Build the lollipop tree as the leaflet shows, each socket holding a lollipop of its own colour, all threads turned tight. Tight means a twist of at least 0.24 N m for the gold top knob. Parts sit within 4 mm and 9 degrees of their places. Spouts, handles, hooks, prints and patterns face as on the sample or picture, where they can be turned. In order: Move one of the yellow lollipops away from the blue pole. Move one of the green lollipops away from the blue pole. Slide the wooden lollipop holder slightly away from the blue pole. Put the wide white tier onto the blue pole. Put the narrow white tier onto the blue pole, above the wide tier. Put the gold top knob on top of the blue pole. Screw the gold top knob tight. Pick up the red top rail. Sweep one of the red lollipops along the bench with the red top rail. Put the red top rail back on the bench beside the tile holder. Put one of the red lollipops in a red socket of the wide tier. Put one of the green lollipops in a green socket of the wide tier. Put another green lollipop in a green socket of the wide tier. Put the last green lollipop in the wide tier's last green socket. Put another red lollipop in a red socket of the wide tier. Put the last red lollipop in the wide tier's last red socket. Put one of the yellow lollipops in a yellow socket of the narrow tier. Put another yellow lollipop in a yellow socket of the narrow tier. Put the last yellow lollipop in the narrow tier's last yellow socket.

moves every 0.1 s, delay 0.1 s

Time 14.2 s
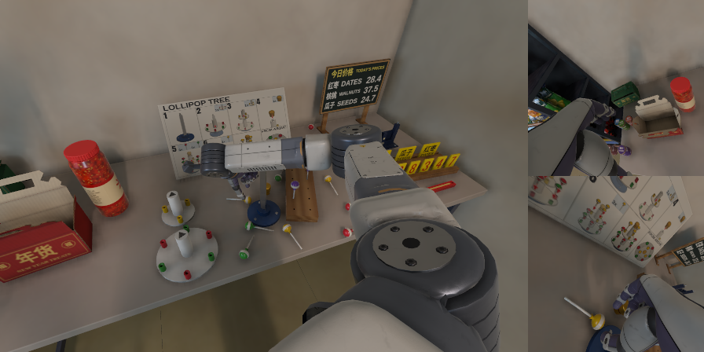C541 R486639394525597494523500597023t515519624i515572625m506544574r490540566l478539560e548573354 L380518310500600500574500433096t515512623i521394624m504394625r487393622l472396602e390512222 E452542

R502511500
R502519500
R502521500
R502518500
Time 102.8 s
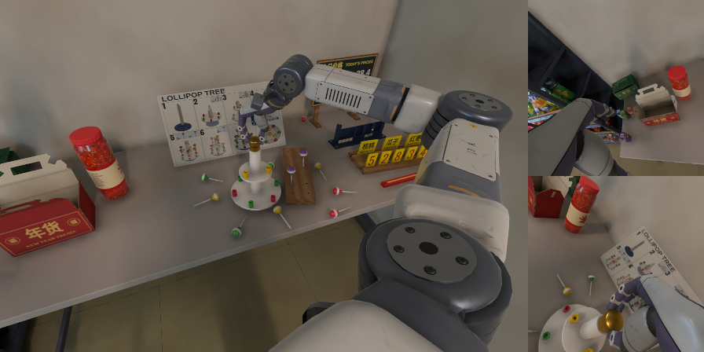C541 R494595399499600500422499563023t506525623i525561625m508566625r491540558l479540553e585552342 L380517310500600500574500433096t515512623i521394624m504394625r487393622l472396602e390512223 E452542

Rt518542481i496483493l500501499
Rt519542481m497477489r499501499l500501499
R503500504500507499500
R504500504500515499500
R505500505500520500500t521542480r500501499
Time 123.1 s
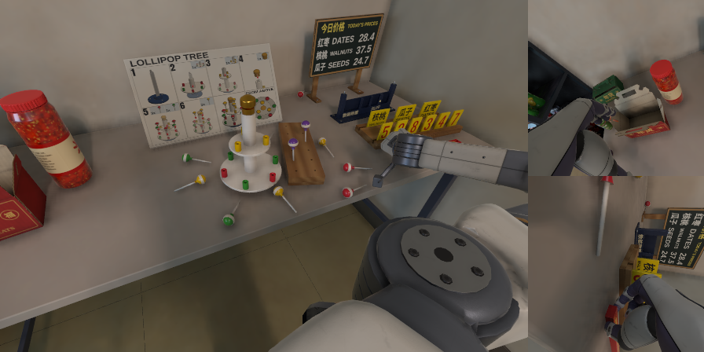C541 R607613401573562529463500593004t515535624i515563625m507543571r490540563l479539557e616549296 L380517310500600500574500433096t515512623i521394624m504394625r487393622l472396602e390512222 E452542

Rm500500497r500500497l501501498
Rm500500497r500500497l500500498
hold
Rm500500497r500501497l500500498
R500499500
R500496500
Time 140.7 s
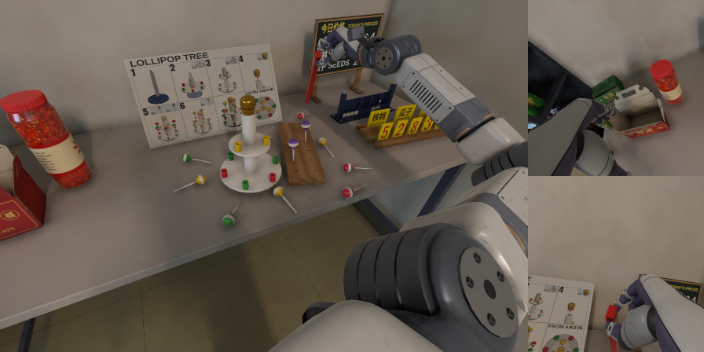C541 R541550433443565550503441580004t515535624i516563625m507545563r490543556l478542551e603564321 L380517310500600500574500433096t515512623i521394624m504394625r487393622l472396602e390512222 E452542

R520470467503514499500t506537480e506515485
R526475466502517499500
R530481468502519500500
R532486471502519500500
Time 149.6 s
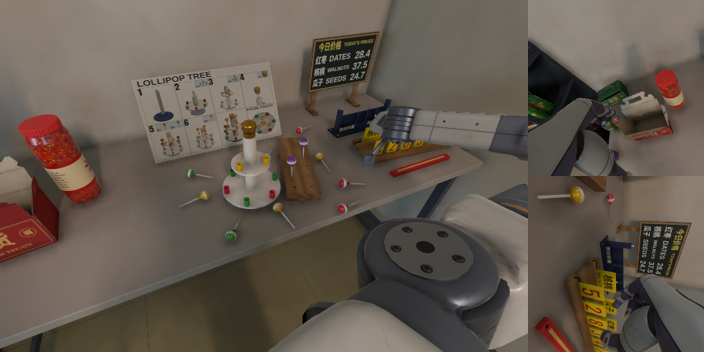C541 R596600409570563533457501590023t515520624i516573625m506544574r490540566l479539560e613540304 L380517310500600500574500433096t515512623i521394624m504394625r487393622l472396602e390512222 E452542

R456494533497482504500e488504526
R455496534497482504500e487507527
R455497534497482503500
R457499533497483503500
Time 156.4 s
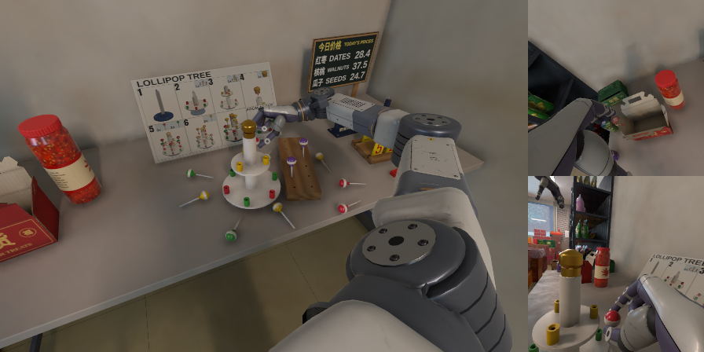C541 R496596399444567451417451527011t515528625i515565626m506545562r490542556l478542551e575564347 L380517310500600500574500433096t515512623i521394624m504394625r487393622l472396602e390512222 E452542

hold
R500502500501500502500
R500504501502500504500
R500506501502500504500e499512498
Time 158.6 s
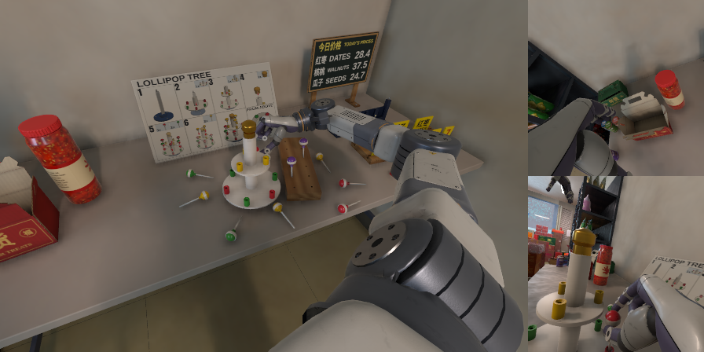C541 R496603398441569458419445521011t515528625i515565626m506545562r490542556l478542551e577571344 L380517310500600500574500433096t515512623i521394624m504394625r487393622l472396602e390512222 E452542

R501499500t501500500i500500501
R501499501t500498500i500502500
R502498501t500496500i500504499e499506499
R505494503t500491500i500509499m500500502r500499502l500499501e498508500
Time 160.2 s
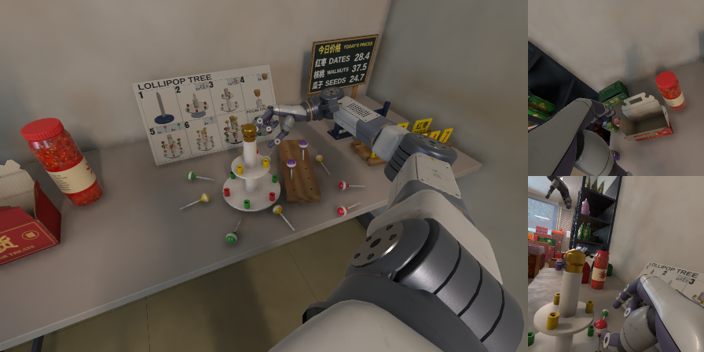C541 R502596402441569458419445522023t515520625i515573626m506544574r490540566l479539560e576574344 L380517310500600500574500433096t515512623i521394624m504394625r487393622l472396602e390513222 E452542

R500472500e501475500 L500472500e503474501
R500476500e500478500 L500476500e501478501
R500477500e500478500 L500477500e500478500
R500479500e500478500 L500478500e500478500
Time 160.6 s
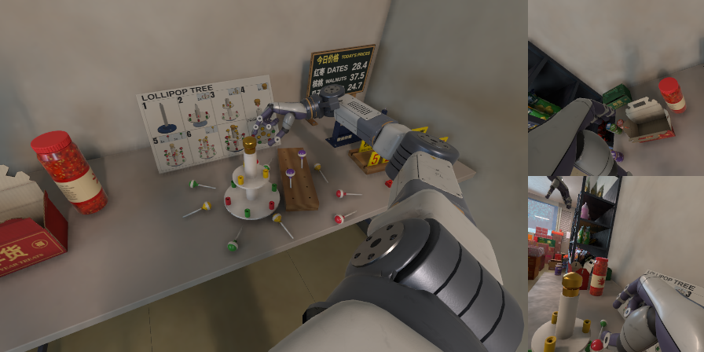C541 R502595402441569458419445521023t515520625i515573626m506544574r490540566l479539560e576574344 L380516310500600500574500433096t515512623i521394624m504394625r487393622l472396602e391512223 E452542

R500478500e500478500 L500478500e500478499
R500481500e499479500 L500482500e498480499
R500488500e498483500 L500488500e497485498
hold
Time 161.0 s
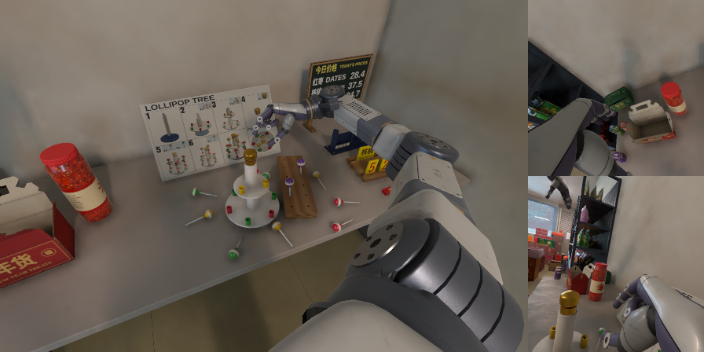C541 R502595402441569458419445521023t515520625i515573626m506544574r490540566l479539560e576574344 L380517310500600500574500433096t515512623i521394624m504394625r487393622l472396602e391513223 E452542

hold
hold
hold
hold
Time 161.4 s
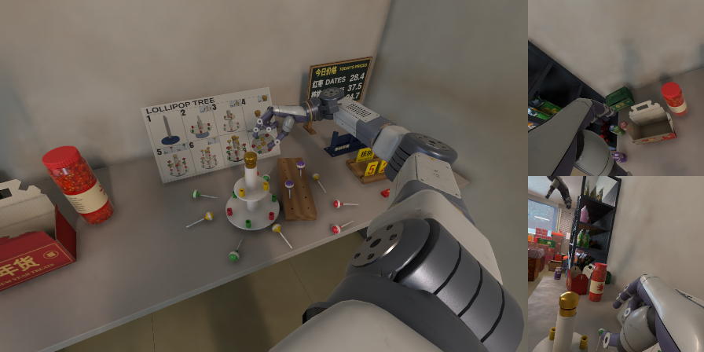C541 R502597402441569458419445522023t515520625i515573626m506544574r490540566l479539560e576573344 L380518310500600500574500433096t515512623i521394624m504394625r487393622l472396602e390512222 E452542

R501508503
R500517507502501498500e490512502
R500522509506503493500e496508500
R500520510510504488500
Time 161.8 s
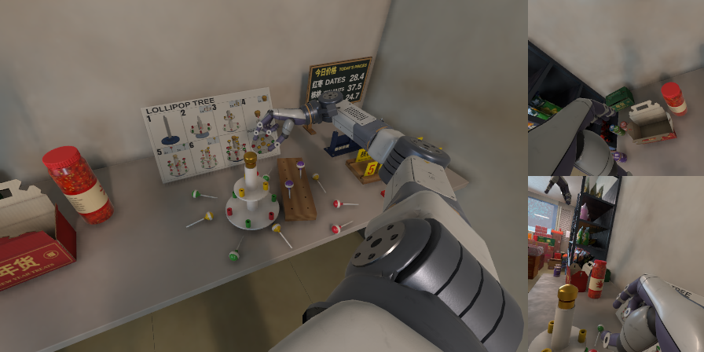C541 R502601404442571460419446521023t515520625i515573626m506544574r490540566l479539560e574576345 L380518310500600500574500433096t515512623i521394624m504394625r487393622l472396602e390512222 E452542

R500519508512505486500
R499519507512506486500
R500520507512506486500
R499521508512506486500 L500500500
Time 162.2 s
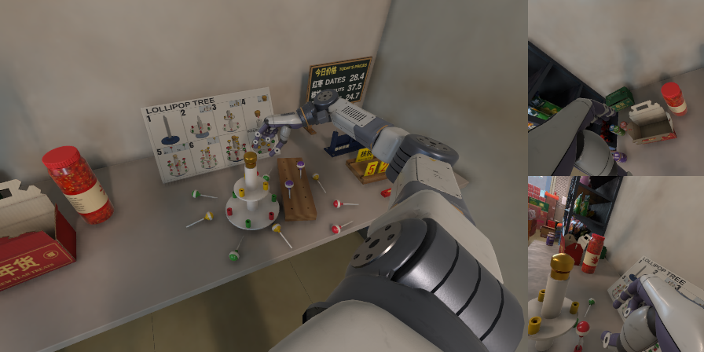C541 R502610408456587477411460520023t515520625i515573626m506544574r490540566l479539560e576574344 L380517310500600500574500433096t515512623i521394624m504394625r487393622l472396602e390512222 E452542

R499521509512506486500
R499522508512506485500
R499521508512506486500
R499522507512506486500
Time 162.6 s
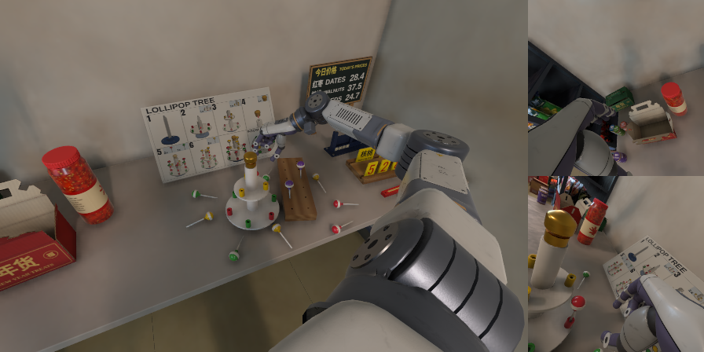C541 R503619412474596495406476522023t515520625i515573626m506544574r490540566l479539560e579570343 L380518310500600500574500433096t515512623i521394624m504394625r487393622l472396602e390512222 E452542

R499522508512506486500
R499522508512506486500
R498524507512506486500
R498523506512506487500
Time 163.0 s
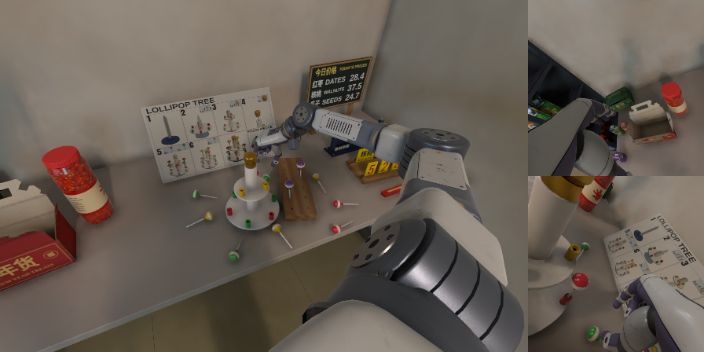C541 R503629416495599513404491528023t515520625i515573626m506544574r490540566l479539560e580569343 L380518310500600500574500433096t515512623i521394624m504394625r487393622l472396602e390512222 E452542

R499523504509504490500
R500522503506503494500
R500516502
hold
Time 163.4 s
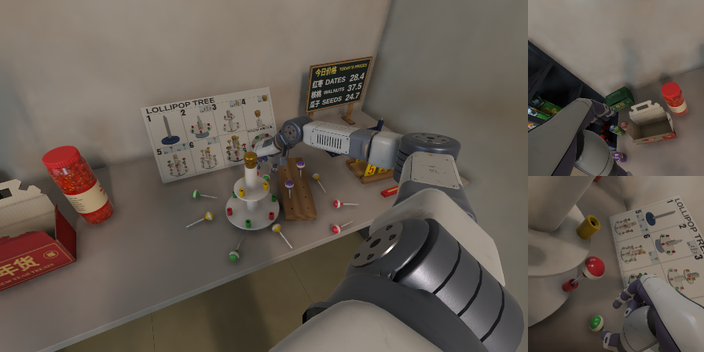C541 R503638418508597524406500533023t515520625i515573626m506544574r490540566l479539560e578572344 L380518310500600500574500433096t515512623i521394624m504394625r487393622l472396602e390512222 E452542

hold
hold
R501509501
R501518503
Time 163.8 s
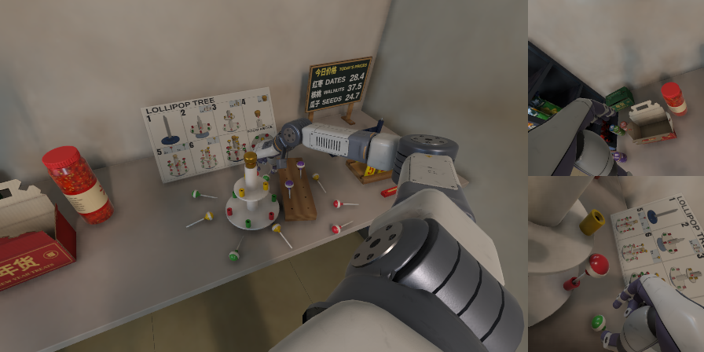C541 R503639418508597524406499533023t515520625i515573626m506544574r490540566l479539560e577573344 L380517310500600500574500433096t515512623i521394624m504394625r487393622l472396602e390512222 E452542

R501522503
R501519503
R501515502
R500510501e497502501
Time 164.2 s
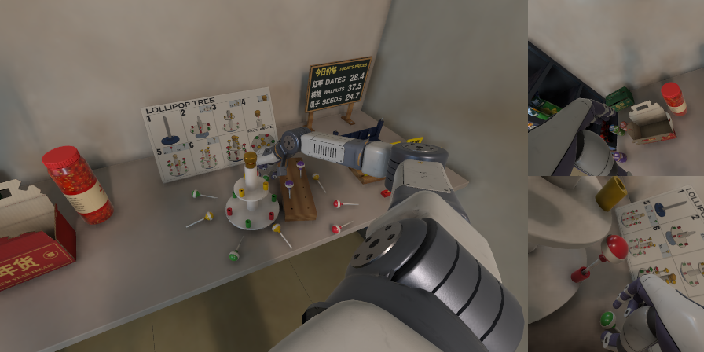C541 R504648419508597524406500533023t515520625i515573626m506544574r490540566l479539560e575577343 L380518310500600500574500433096t515512623i521394624m504394625r487393622l472396602e390512222 E452542

R501505500
R500501500
R500500500
hold
Rt500506500i500493500
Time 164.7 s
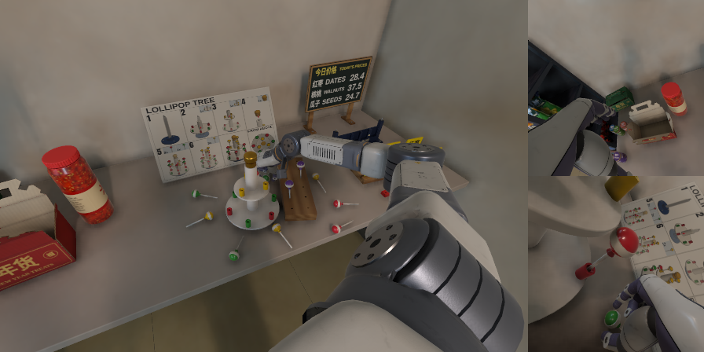C541 R504649420508597524406500533023t515520625i515573626m506544574r490540566l479539560e574577344 L380517310500600500574500433096t515512623i521394624m504394625r487393622l472396602e390512222 E452542

hold
Rt500506500i500493500
Rt500505500i500493500
Rt500503500
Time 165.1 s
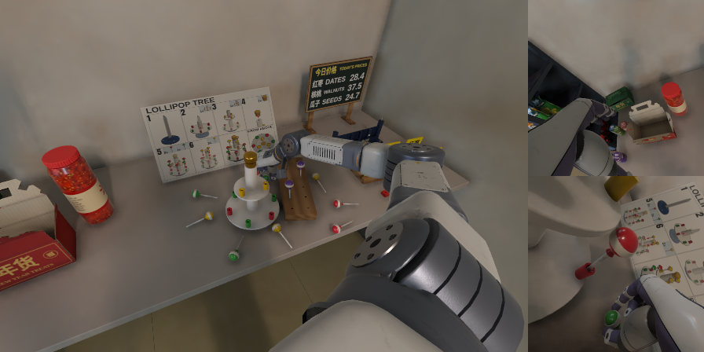C541 R504649420508597524406500533014t515526625i515566626m506544574r490540566l479539560e574577344 L380517310500600500574500433096t515512623i521394624m504394625r487393622l472396602e390512222 E452542

Rt501505499i501494498
Rt501509497i502490496m500500497r500500497l501500498
Rt501510497i501491497
R500498500t501512497i501491498m500500497r500500497l501500497
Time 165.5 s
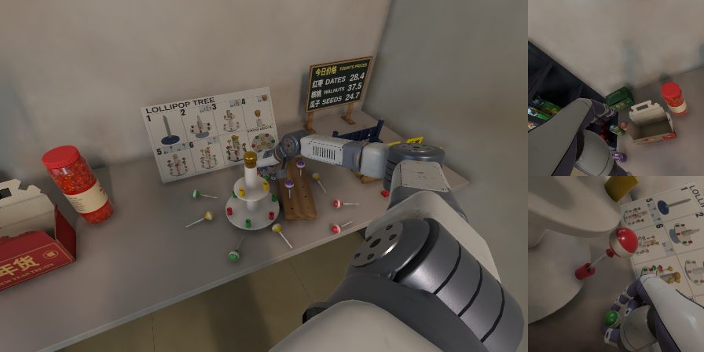C541 R504649420508597524406500533012t515526625i516564625m506544572r490540564l479539559e574577344 L380517310500600500574500433096t515512623i521394624m504394625r487393622l472396602e390512222 E452542

R500490500499500500500t500511498m500500497r500500497l501500497
R500481499497501501500i501490498m500500497r500500497
R501477497492502504500m500500497r500500497l500500498
R502478494486503507500m500500497r500500497l500500498
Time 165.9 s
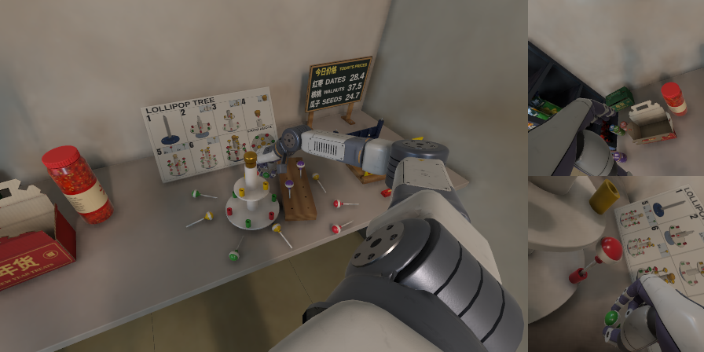C541 R504644419507598521406499534012t515527625i515564626m506544569r490540561l480539555e575576344 L380517310500600500574500433096t515512623i521394624m504394625r487393622l472396602e390512222 E452542

R503480492483504509500
R504481491483504509500m500500497r500501498l500501498
R505483489483504509500
R505484488483504509500m500500497
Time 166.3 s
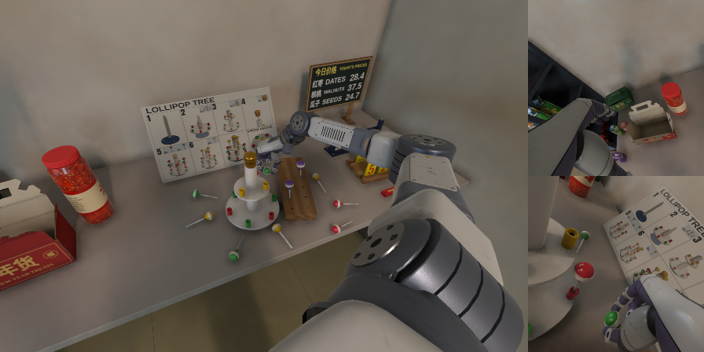C541 R505636415495600498408496539012t515527625i515564626m506544565r490540558l479540553e576573344 L380517310500600500574500433096t515512623i521394624m504394625r487393622l472396602e390512222 E452542

R504485487483504509500m500501498r499501499l500501499
R505485487483504509500
R505486487483504509500
R505486487483504509500r500501499l500501499
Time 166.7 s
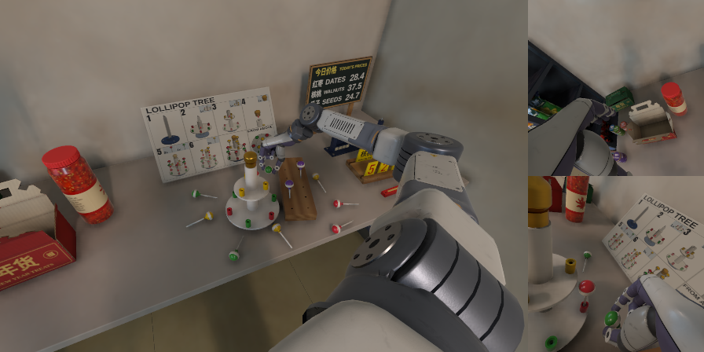C541 R506629409481595475411494546013t515527625i515564626m507545563r490541557l478541552e578572343 L380517310500600500574500433096t515512623i521394624m504394625r487393622l472396602e390512222 E452542

R504487486483503509500
R505487487482503509500
R505488487483504509500
R505489486483504509500
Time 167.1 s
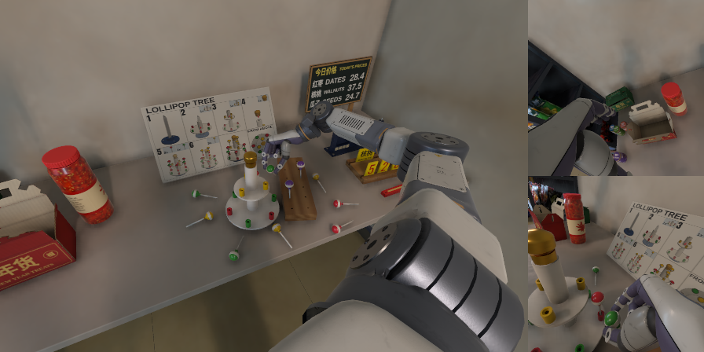C541 R507623402467582454415495552013t515527625i515564626m507545563r490542556l478542551e580571343 L380517310500600500574500433096t515512623i521394624m504394625r487393622l472396602e390512222 E452542

R505489486483503509500
R505489486483503509500
R504490486483503509500
R504491486483502509500e504508494
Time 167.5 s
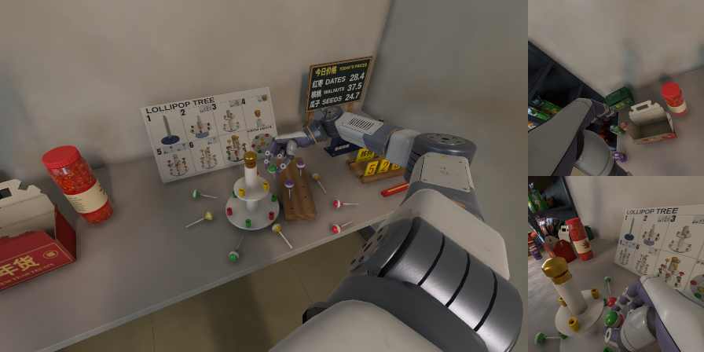C541 R509618396454564438418497557013t515527625i515564626m507545563r490542556l478542551e582570341 L380517310500600500574500433096t515512623i521394624m504394625r487393622l472396602e390512222 E452542

R504494485483502510500e505513491
R505498485484502509500e505515491
R503506489489501506500e501519492
R501514495494501503500e496522494
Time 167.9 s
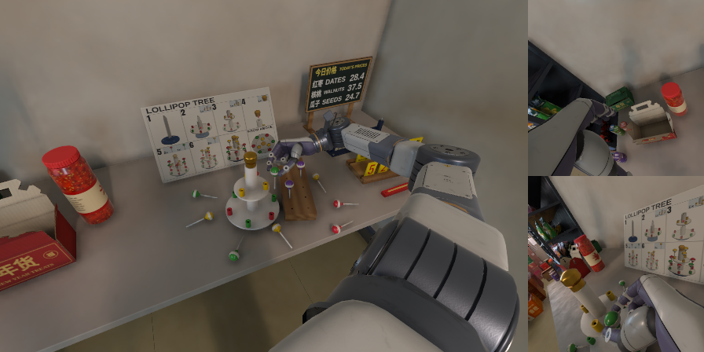C541 R510615389445542428420499560013t515527625i515564626m507545563r490542556l478542551e584574338 L380517310500600500574500433096t515512623i521394624m504394625r487393622l472396602e390512222 E452542

R499512499e495516497
hold
hold
hold
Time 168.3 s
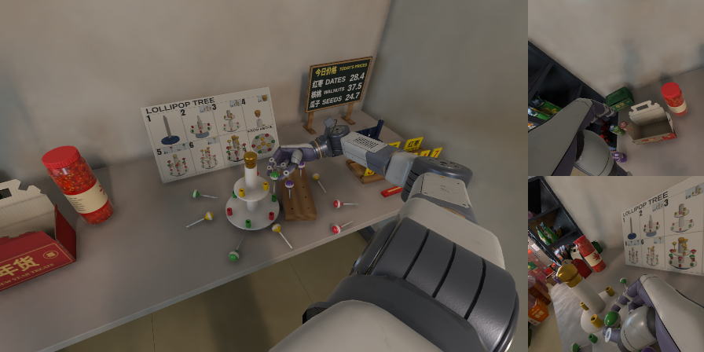C541 R510619389444539427420500561013t515527625i515564626m507545563r490542556l478542551e583581336 L380517310500600500574500433096t515512623i521394624m504394625r487393622l472396602e390512222 E452542

R501503500
R501505501501500500500e497508499
R500507501e496511498
R500506501e496510498
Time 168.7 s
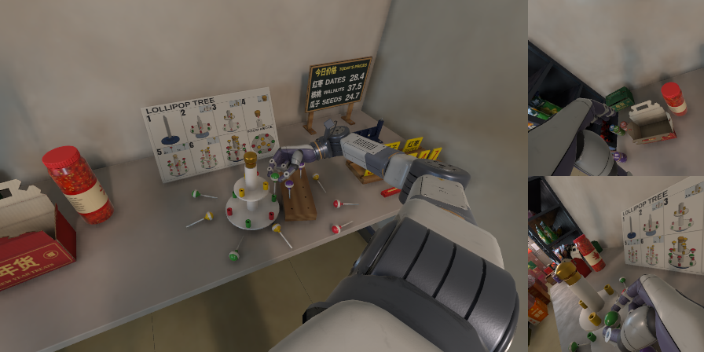C541 R510620389444540427420500561013t515527625i515564626m507545563r490542556l478542551e583582336 L380517310500600500574500433096t515512623i521394624m504394625r487393622l472396602e390512222 E452542

R500506500e496509499
R500505500e496508499
R500504500
hold
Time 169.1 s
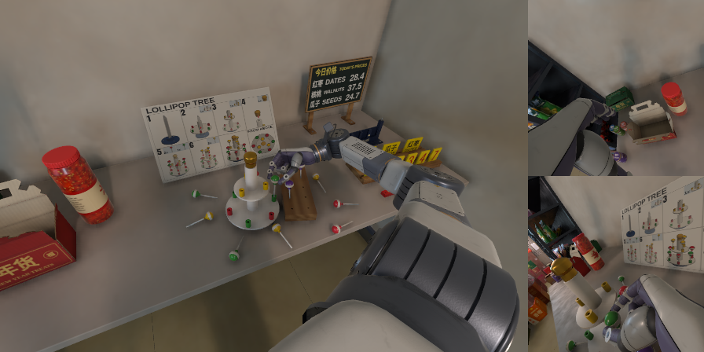C541 R510623389444539427420500561013t515527625i515564626m507545563r490542556l478542551e581586335 L380517310500600500574500433096t515512623i521394624m504394625r487393622l472396602e390512222 E452542

hold
hold
hold
R500505500
R500510499500500501500
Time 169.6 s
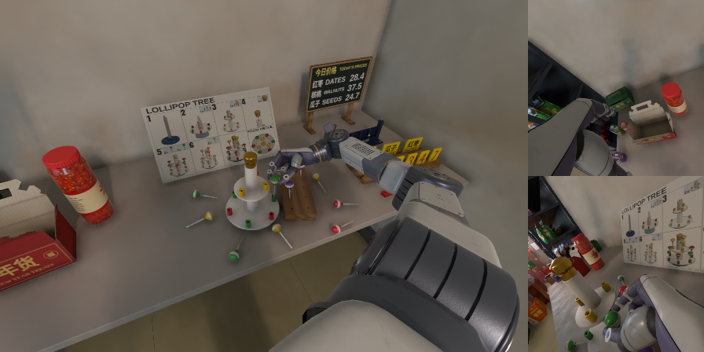C541 R510623389444540427420500561013t515527625i515564626m507545563r490542556l478542551e581586335 L380518310500600500574500433096t515512623i521394624m504394625r487393622l472396602e390512222 E452542

R503511498502500504500
R506508498503500508500e495517493
Re495515494
R502502499
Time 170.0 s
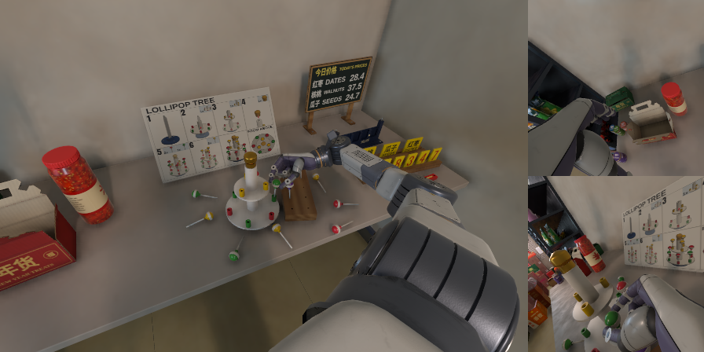C541 R512626388441537428421492561013t515527625i515564626m507545563r490542556l478542551e579590334 L380517310500600500574500433096t515512623i521394624m504394625r487393622l472396602e390512222 E452542

hold
hold
Rt500507498i501492498r500501500
R501500501t500502499i500497499
Rt500499500i500501500r500499500
